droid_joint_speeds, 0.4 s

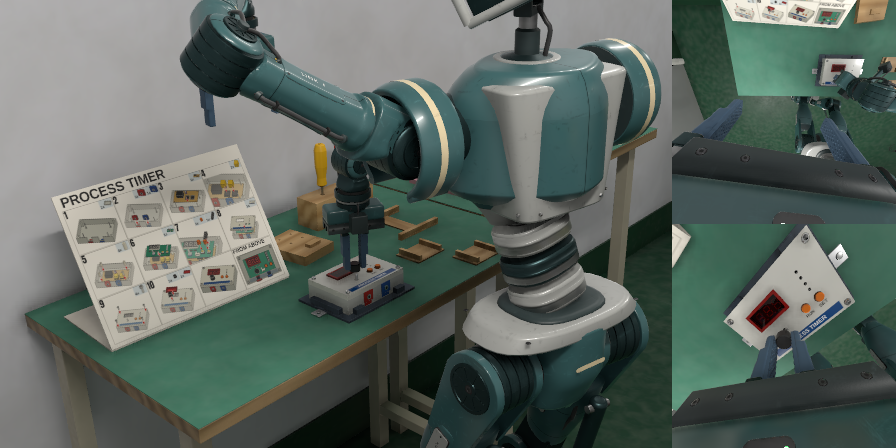R joints 67 -5 -90 85 66 -90 107, 355 119 89, 1 0 -100, -30 -95 -1, 21. L joints 1 121 24 113 129 -98 33, 321 345 438, 0 0 -100, 0 -100 0, 110. Torso joints 450. Base. Camera -955 956 818, 79 -48 -38, -54 -84 -4

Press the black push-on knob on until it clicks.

[-0.02, 0.01, -0.01, -0.01, 0.00, 0.01, -0.02, 1.00, 0.00, 0.00, 0.00, 0.00, 0.00, 0.00, 0.00, 0.00, 0.000, 0.000, 0.000, 0.000]
